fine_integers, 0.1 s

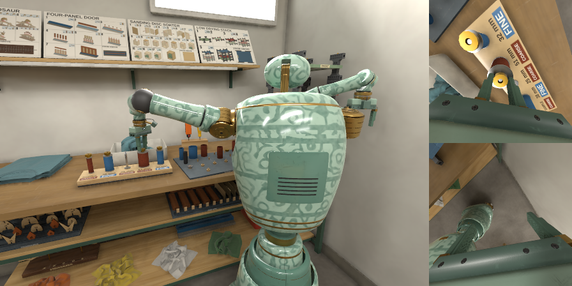R 319 -419 267, 0 0 -100, 0 -100 0, 110. L 298 677 136, 1 1 -100, -92 40 0, 30. Base. Camera -737 209 445, 96 7 -26, 7 -100 -1
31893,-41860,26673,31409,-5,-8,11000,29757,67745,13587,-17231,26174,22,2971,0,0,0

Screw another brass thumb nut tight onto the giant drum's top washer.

31858,-41857,26685,31409,-6,-6,11000,29699,67719,13624,-17121,26251,24,4177,0,-1,2
